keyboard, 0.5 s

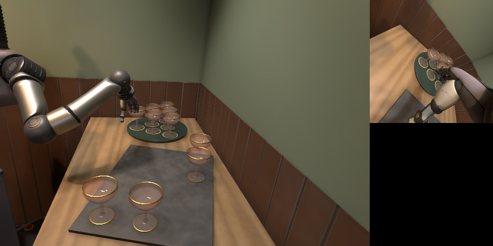R -208 362 925, 1 100 1, 14 -1 99, 81, tips 13 -19 99, 18 98 99, 3 98 101, -10 98 98. Base. Camera 525, 3 37 93, 100 -8 0

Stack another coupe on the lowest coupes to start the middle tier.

> d5 s122 e13
